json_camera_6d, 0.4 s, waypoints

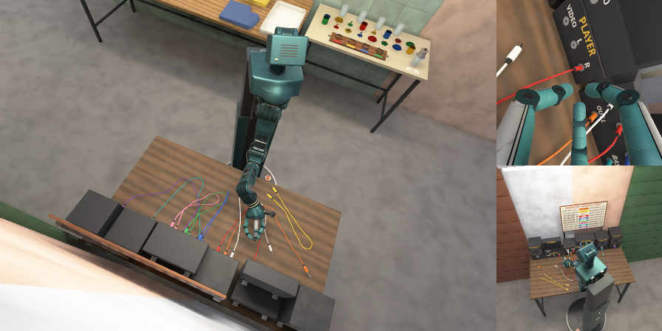R 30 348 1257, -4 100 -3, -81 -5 -58, 21, tips 0 -19 152, 16 9 152, -17 10 152. Base. Camera 1374, 11 -47 -88
{"arm": {"position": [0.030, 0.348, 1.257], "rotation": [0.586, -0.002, -0.811, -0.809, -0.053, -0.585], "gripper": 0.021, "thumb": [0.000, -0.019, 0.152], "index": [0.016, 0.009, 0.152], "middle": [-0.017, 0.010, 0.152]}, "base": [0.000, 0.000, 0.000]}

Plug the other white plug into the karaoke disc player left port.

{"arm": {"position": [0.092, 0.373, 1.327], "rotation": [0.709, -0.053, -0.703, -0.668, 0.268, -0.694], "gripper": 0.021, "thumb": [0.000, -0.019, 0.152], "index": [0.015, 0.009, 0.152], "middle": [-0.017, 0.010, 0.152]}, "base": [0.000, 0.000, 0.000]}
